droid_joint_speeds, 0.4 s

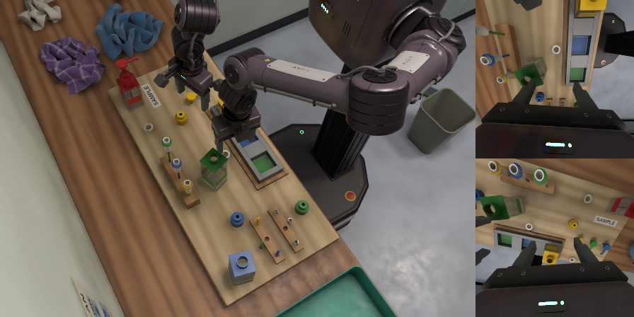R joints 112 21 -115 94 -72 19 142, 499 -82 232, 0 0 -100, 33 -94 0, 76. L joints 113 22 -120 103 -64 16 74, 461 77 201, 0 -1 -100, -100 9 0, 76. Torso joints 794. Base. Camera 770 558 1168, -26 -40 -88, -86 50 3

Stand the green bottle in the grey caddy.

[-0.14, -0.57, 0.06, -0.50, 0.01, 0.08, 0.12, 0.31, 0.07, 0.40, -0.26, -0.23, 0.01, 0.07, -0.79, 0.31, 0.000, 0.000, 0.000, 0.000]
